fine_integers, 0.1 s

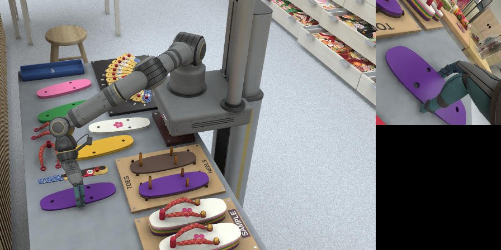R 509 309 0, 0 1 -100, -6 100 1, 75, tips 12 -3 104, 17 84 105, 3 85 105. Base. Camera 526 1299 984, -28 -75 -60, -95 31 5
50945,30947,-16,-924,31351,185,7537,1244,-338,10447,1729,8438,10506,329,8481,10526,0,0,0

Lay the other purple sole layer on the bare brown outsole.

50944,30948,-19,-927,31352,187,7302,1244,-138,10447,1729,8238,10506,429,8481,10526,9,-6,0
